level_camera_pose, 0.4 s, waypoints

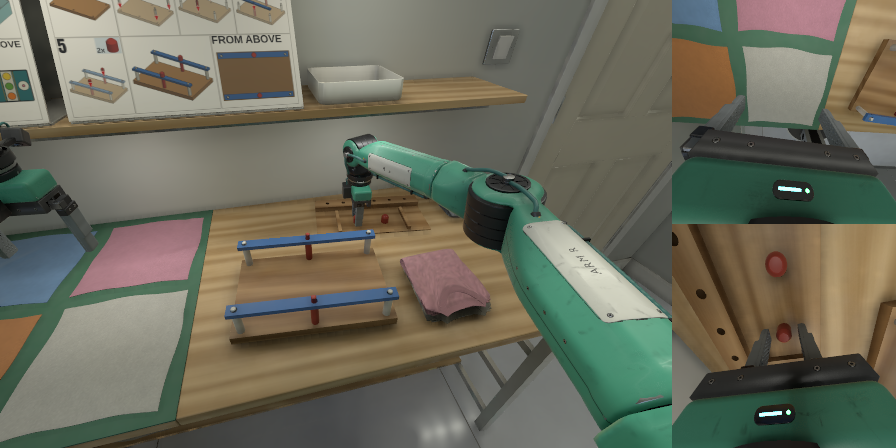R 63 503 678, 0 100 1, 12 1 -99, 40. L -454 306 336, 0 100 0, 99 0 12, 110. Base. Head -7 38. Camera 526, 0 62 79, 100 0 0
R516626420500600501512501401040 L386576334500600500599500512110 B500500500 E500500

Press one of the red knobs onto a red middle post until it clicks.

R516626419500600501512501401000 L386577334
